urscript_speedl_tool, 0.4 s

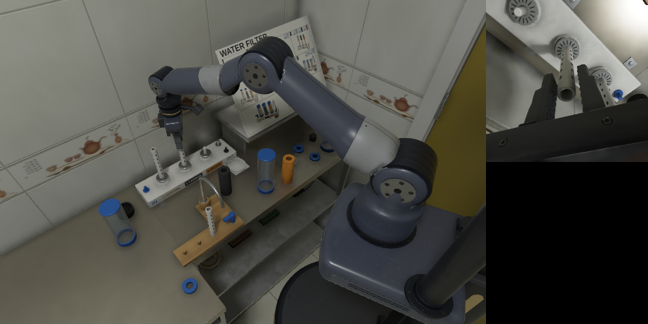R -233 672 770, 0 100 1, 16 1 -99, 27. Base. Camera 1614, -2 71 71, 100 3 0

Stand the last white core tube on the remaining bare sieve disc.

speedl(in_tool([0.010, 0.036, -0.135, 0.00, 0.00, -0.16]), a=5)
rq_move(193)
set_base([0.000, 0.000, 0.000])
